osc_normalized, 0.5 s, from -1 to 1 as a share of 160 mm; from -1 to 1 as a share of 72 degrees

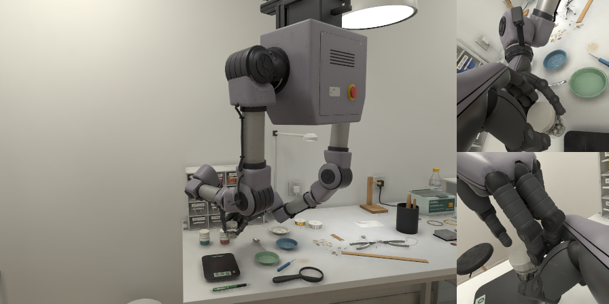R 350 46 866, -26 79 -56, 93 36 7, 38, tips 14 19 124, 23 71 125, 5 74 126, -12 43 56, -28 40 51. L 351 48 909, -1 1 -100, -1 100 1, 53, tips 15 -12 124, 23 -80 126, 5 -80 125, -11 -40 66, -27 -38 59. Base. Camera -511 743 1332, 77 -62 -13, -63 -78 -3

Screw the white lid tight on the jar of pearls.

[0.000, 0.003, 0.000, 0.003, -0.003, -0.118, 0.51, 0.000, 0.000, 0.000, 0.000, 0.000, 0.000, 0.000, 0.000, 0.000, 0.000, 0.000, 0.000, 0.000, 0.000, 0.000, 0.001, -0.007, -0.048, -0.004, 0.002, 0.181, 0.17, 0.001, -0.037, 0.000, -0.009, 0.053, 0.000, 0.000, 0.034, 0.002, 0.000, 0.000, 0.000, 0.000, 0.000, 0.000, 0.000, 0.000, 0.000]
